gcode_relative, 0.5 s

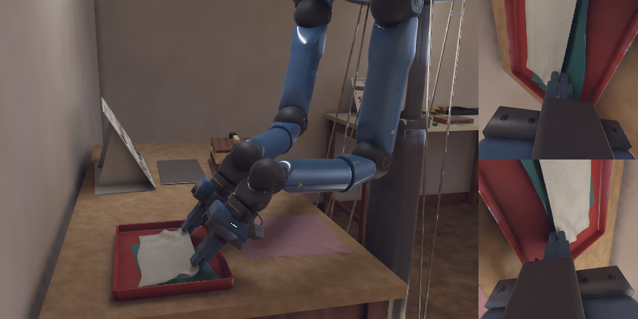R 557 138 33, 64 -4 -77, 76 -6 64, 2. L 570 318 33, 64 -4 -77, -76 5 -64, 2. Base. Camera 745 1163 460, -29 -93 -24, -96 29 1

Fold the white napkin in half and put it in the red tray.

T1 G91 G1 X-7.0 Y0.1 Z2.1 A0.1 B0.1 C0.6 S22.0
T2 G91 G1 X-6.2 Y-0.1 Z1.6 A0.0 B0.0 C0.0 S21.9
